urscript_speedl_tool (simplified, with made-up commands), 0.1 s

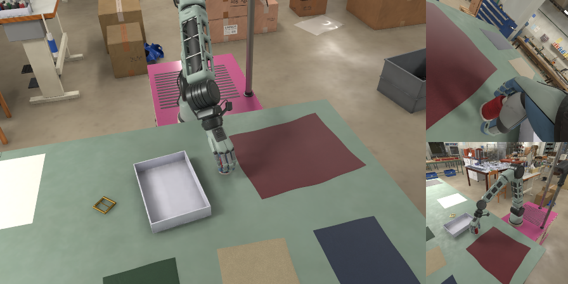R 10 786 834, 1 100 1, 45 0 -89, 53, tips 13 6 105, 18 71 105, 3 72 105, -10 72 102, -22 71 93. Camera 1672, -2 65 76, 100 4 0

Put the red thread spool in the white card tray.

speedl(in_tool([0.000, 0.000, 0.000, 0.00, 0.00, 0.00]), a=5)
rq_move(107)
set_thumb([0.001, 0.018, 0.000])
set_index([0.000, -0.028, 0.000])
set_middle([0.000, -0.029, 0.000])
set_ring([0.000, -0.030, 0.000])
set_little([-0.006, -0.010, 0.004])
